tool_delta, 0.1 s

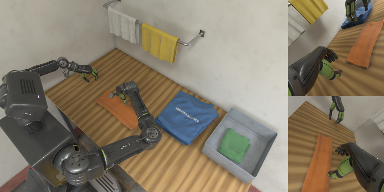R -139 954 787, 0 100 2, -48 -2 88, 76, tips 15 1 124, 21 92 126, 4 92 125, -13 92 122, -27 94 107. L -366 979 977, 24 97 3, -95 24 -18, 41, tips 14 -19 124, 21 -75 125, 4 -75 125, -13 -76 122, -28 -78 109. Base. Camera 1924, 0 76 65, 100 0 0

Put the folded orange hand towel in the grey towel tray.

R501499500500500500501t500500500i500501500m500500500r500501500l500499500 L501501500500500500501t500500500i500500500m500501500r500501500l500501500 B500500500
